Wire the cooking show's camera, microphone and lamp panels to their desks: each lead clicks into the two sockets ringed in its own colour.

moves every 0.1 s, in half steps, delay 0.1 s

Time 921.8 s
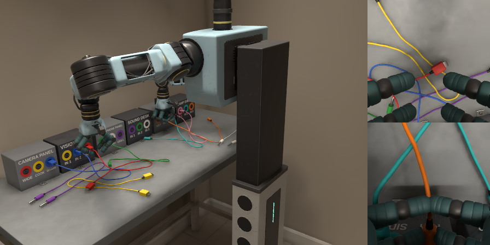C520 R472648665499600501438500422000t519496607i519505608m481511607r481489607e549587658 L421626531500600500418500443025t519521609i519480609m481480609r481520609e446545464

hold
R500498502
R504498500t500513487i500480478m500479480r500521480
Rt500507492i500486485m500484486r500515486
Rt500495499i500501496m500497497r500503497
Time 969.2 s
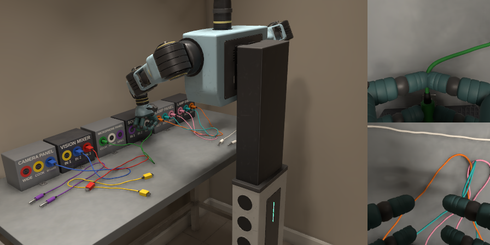C520 R539626673500600500457500410024t519480609i519520609m481520609r481480609e609543660 L455648637513598488431500427000t519504610i519494610m481489607r481511607e460572570

L492500503507496507500
L485502510511494511500
L479502513514494514500
L476502517514494514500
L474502517512494515500
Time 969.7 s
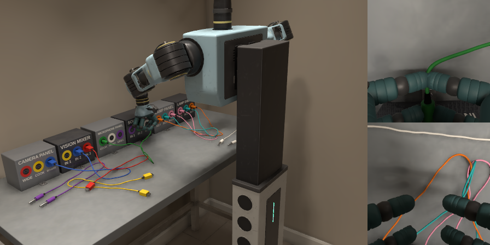C520 R539626673500600500457500410024t519480609i519520609m481520609r481480609e609543660 L454648638508599493433500426000t519504610i519494610m481489607r481511607e458573569

L472502519
L470502520505496505500
hold
hold
hold
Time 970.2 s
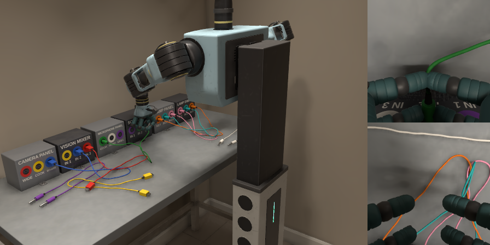C520 R539626672500600500457500410024t519480609i519520609m481520609r481480609e609543660 L451648641502600498435500424000t519504610i519494610m481489607r481511607e458573568

hold
hold
L494500501
L501498494i500524472m500521480
L503498494t500490489i500517481m500516487r500485487
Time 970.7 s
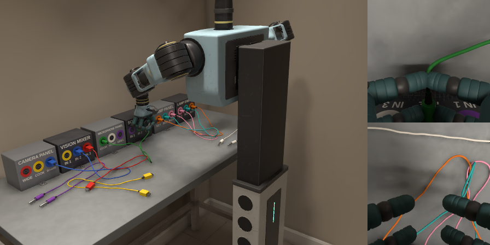C520 R540626672500600500457500410024t519480609i519520609m481520609r481480609e609543660 L451648640501600499435500424000t519504610i519494610m481489607r481511607e458573568

L502498496t500504496i500501493m500503497r500497497
Lt500514499i500488498m500493501r500508502
L500498496500500500500t500516500i500485500m500491502r500509502
Lt500514502i500485502m500490502r500509502
Lt500506501i500492502m500494502
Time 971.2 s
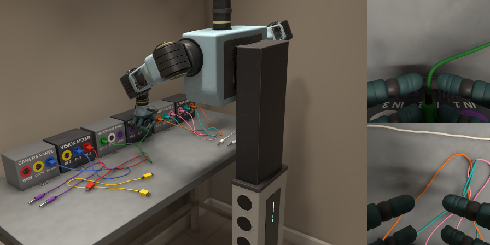C520 R539626673500600500457500410024t519480609i519520609m481520609r481480609e609543660 L451648641501600499435500424017t519517608i519484608m481483608r481517608e456574567

L503492494i500498501m500498501r500502501
L507484491e485492494
L516466482m500501500r500499500e468488484
L527452475500496500500
L542444461502484502500
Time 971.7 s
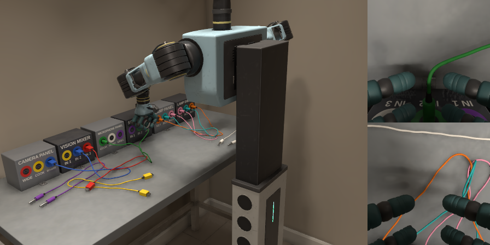C520 R539626673500600500457500410024t519480609i519520609m481520609r481480609e609543660 L452645639501600499435500424024t519520609i519480609m481479609r481521609e453573565

L556448449502464502500
L569462439500436502500
L577476434500410500500
L579490432498390498500
L579498432500378498500
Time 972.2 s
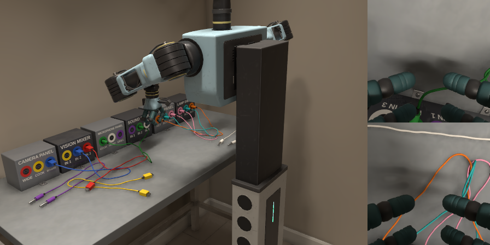C520 R539626673500600500457500410024t519480609i519520609m481520609r481480609e609543660 L464637629500600500467500406024t519520609i519480609m481480609r481520609e444574556

L579502432500372498500e502542468
L579504432500370500500e508544469
L579504432498370498500e515546472
L579504434498370498500
L575504437498376498500
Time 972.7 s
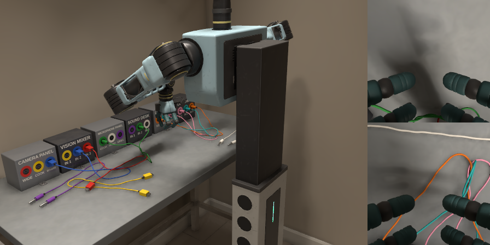C520 R539626673500600500457500410024t519480609i519520609m481520609r481480609e609543660 L480637616500600500552500415024t519520609i519480609m481480609r481520609e444583549

L568502442500386500500
L553502453500410500500
L538502465500436500500
L522500479500462500500
hold
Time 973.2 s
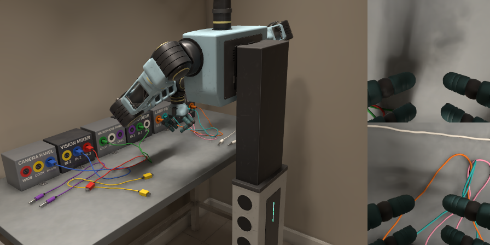C520 R539626673500600500457500410024t519480609i519520609m481520609r481480609e609543660 L492638607500600500594500466024t519520609i519480609m481480609r481520609e449592544

hold
hold
hold
B500499499
B498493490
B494482474
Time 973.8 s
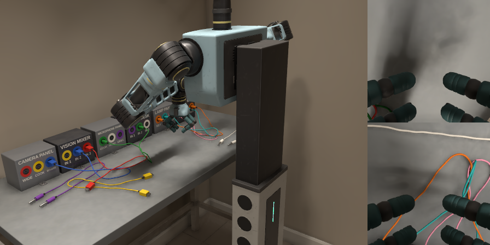C520 R539626673500600500457500410024t519480609i519520609m481520609r481480609e609543660 L493638606500600500595500470024t519520609i519480609m481480609r481520609e450594543

B489470457
B485460443
B482454435
B482453433
B483457438
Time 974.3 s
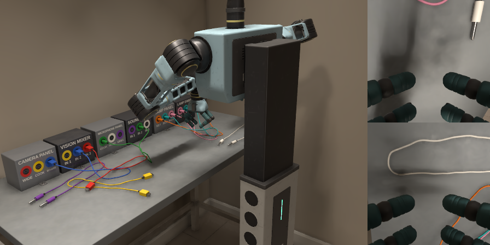C520 R573627680500600500444500417024t519480609i519520609m481520609r481480609e641543656 L517638621500600500590500456024t519520609i519480609m481480609r481520609e466594566

B487465449
L489500493500500498500 B491476465
B496489484
hold
hold
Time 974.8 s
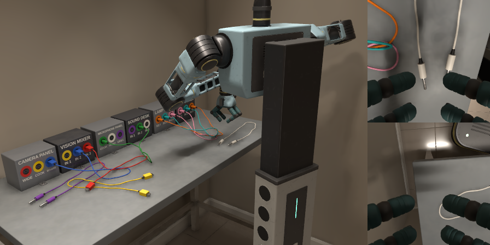C520 R610627681499600500431499427024t519480609i519520609m481520609r481480609e671544647 L545638632500600500581500442024t519520609i519480609m481480609r481520609e483594585

hold
hold
hold
hold
hold
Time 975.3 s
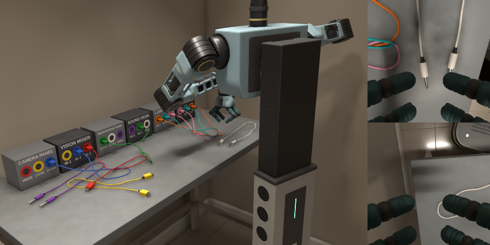C520 R608627681500600500431500427024t519480609i519520609m481520609r481480609e671543647 L544638632500600500582500442024t519520609i519480609m481480609r481520609e484594585

hold
hold
hold
hold
L498514502500494500500
